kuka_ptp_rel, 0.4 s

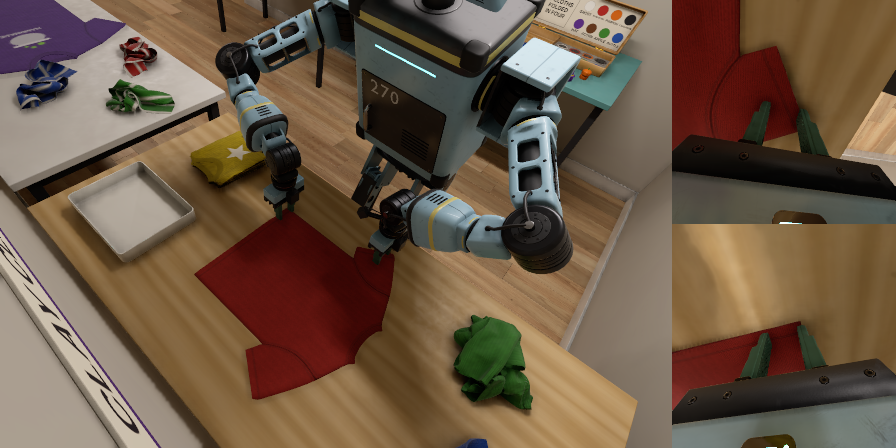R joints 80 34 -99 107 -117 75 -12, 379 -129 14, -1 0 -100, -100 -1 1, 36. L joints 95 38 -126 126 57 -62 9, 284 171 16, -1 -1 -100, -100 -1 1, 36. Torso joints 483. Base. Camera 835 406 844, -50 -38 -78, -69 72 10

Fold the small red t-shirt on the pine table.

R: PTP_REL {A1 -0.10, A2 -0.11, A3 -0.03, A4 -0.38, A5 -0.09, A6 -0.19, A7 -0.18}
R: GRIP(36.0)
L: PTP_REL {A1 -0.25, A2 -0.13, A3 -0.01, A4 -0.38, A5 -0.19, A6 0.15, A7 -0.07}
